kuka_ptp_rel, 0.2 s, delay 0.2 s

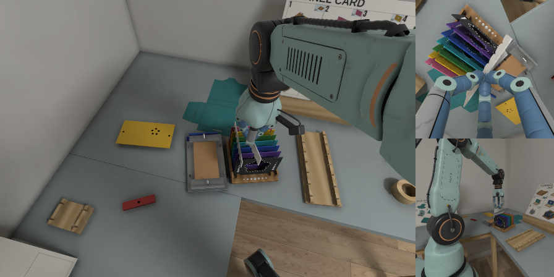R joints 23 -1 107 6 63 -94, 364 -144 174, 1 1 -100, 36 93 1, 0, tips 0 -9 147, 7 4 146, -6 4 146. Torso joints 155. Base. Camera 168 127 638, 45 -32 -83, -58 -81 0

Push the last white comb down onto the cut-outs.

PTP_REL {A1 3.37, A2 1.44, A3 0.26, A4 0.91, A5 -1.50, A6 -0.84}
GRIP(0.4)
SET_index({index_x -2.2, index_y 1.1, index_z -0.9})
SET_middle({middle_x 3.0, middle_y 1.8, middle_z -0.8})
